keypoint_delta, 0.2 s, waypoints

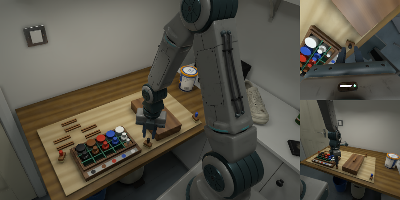R 57 702 602, 0 100 0, 99 0 -10, 25. Base. Camera 787, 6 65 76, 100 -9 0

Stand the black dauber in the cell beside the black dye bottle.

R500513500500500500500500500 B500500500
